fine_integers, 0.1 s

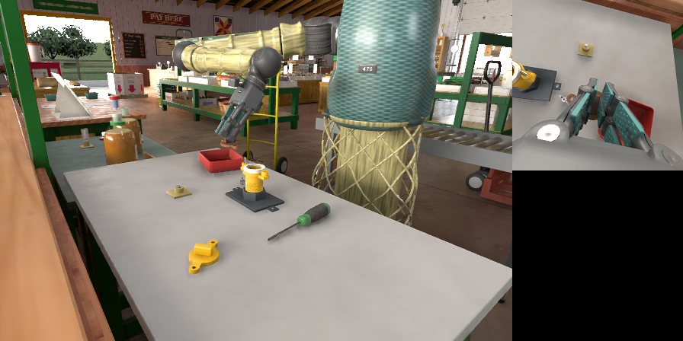R 610 -297 137, 47 -30 -83, -53 -85 0, 12. Camera 1374 208 331, -84 -45 -32, -48 88 2
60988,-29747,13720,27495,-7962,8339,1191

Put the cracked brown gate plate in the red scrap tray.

57990,-33735,11982,27218,-8527,8273,730
